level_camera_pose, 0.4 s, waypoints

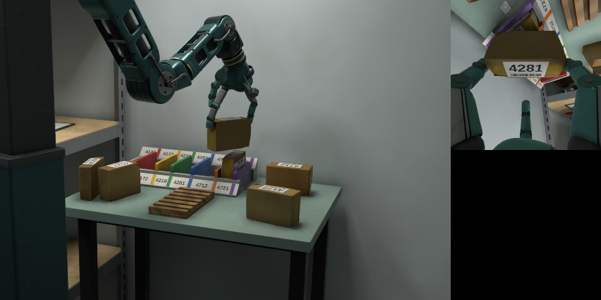R 0 252 1590, -24 91 35, -97 -21 -12, 119, tips 0 -74 153, 63 37 153, -49 28 155. Base. Camera 455, 1 22 98, 100 -2 0
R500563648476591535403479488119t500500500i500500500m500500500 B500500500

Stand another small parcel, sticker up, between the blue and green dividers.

R480565656463591521418479448105t500509502i486492502
